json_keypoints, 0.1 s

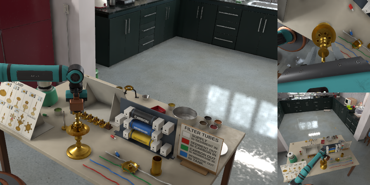R 556 -264 281, 0 1 -100, 90 -44 0, 50. Base. Camera -71 -1615 1173, 54 70 -46, 81 -59 5
{"arm": {"points": [555.9, -264.4, 400.5, 524.1, -248.4, 280.6, 587.5, -279.2, 280.4]}, "base": [0.0, 0.0, 0.000]}

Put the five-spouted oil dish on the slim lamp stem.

{"arm": {"points": [555.5, -264.4, 401.5, 523.8, -248.2, 281.6, 587.0, -279.3, 281.4]}, "base": [0.0, 0.1, 0.000]}
